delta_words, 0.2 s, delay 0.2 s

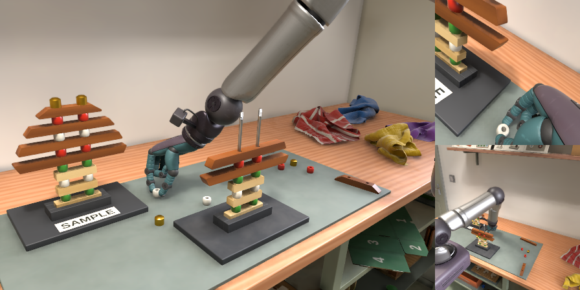R -117 366 727, -17 95 -24, -81 0 58, 4, tips 15 33 124, 15 62 125, 6 43 71, -10 40 63, -21 39 57. Base. Camera 394, 1 33 94, 100 -4 0

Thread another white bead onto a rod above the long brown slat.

R right 23 up 70 near 15 ccw 3 close 4t500508498i501492498m500500495r500500495l500500496 B500500500
